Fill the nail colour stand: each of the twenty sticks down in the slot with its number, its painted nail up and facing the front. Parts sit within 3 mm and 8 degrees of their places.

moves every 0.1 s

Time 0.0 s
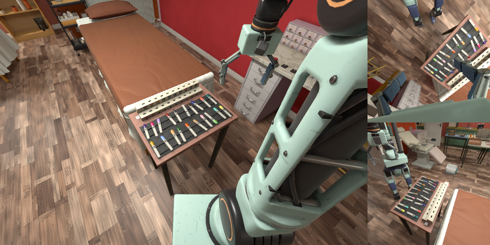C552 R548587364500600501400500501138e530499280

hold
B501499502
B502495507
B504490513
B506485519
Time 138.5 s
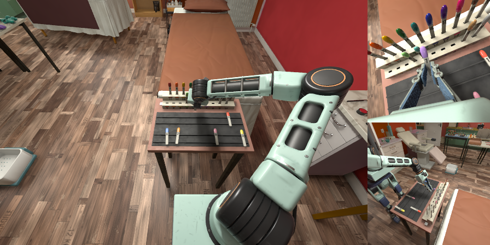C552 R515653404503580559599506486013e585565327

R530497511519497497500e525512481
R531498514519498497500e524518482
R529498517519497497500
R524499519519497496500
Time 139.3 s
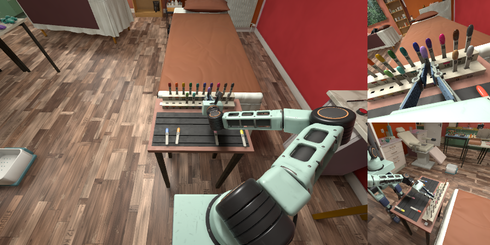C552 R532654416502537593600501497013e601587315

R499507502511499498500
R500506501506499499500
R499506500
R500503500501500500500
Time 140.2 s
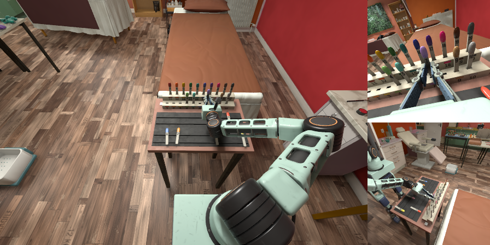C552 R532657416502529596600500498013e601596314

R500504499
R500507500500500499500
R500508500
R500509500
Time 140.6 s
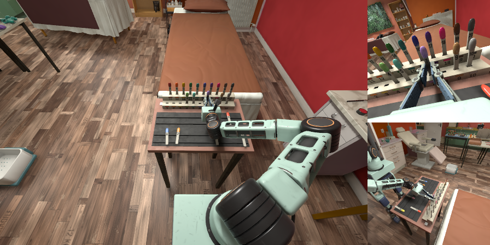C552 R532660416502529596600499498013e600598315

R500510500
R500508500
R500506500
hold
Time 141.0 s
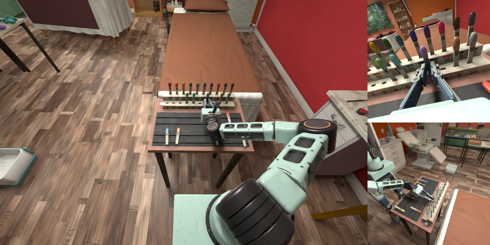C552 R532663416502529596600499498013e600601315

hold
R500500500500500500514
hold
hold
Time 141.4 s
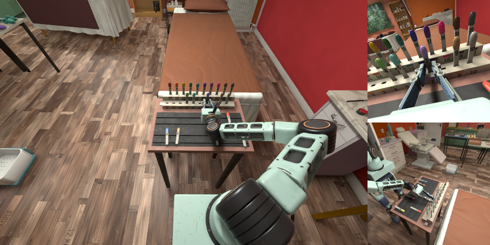C552 R532663416502529596600499498027e600601315

R500500500
R500500499
R500499496499500500500
R500496491497500501500
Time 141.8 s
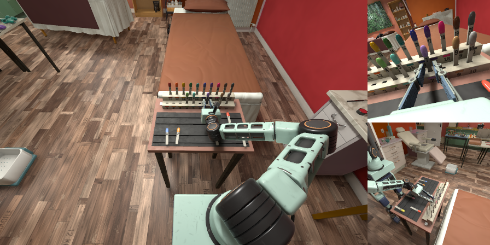C552 R532663414502530595600500498027e600600314

R499493485491500501500
R496493478485501501500
R490494475482501501500
R485496476481501501500
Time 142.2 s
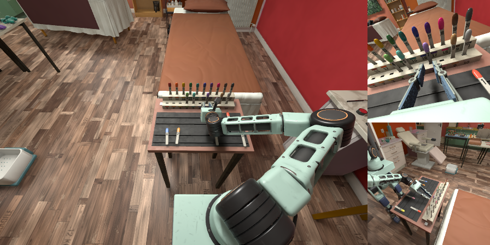C552 R529660405502549587600501497027e601589314

R480498476480501501500
R477499474479501501500
R477500474480500501500
R477500475480500501500
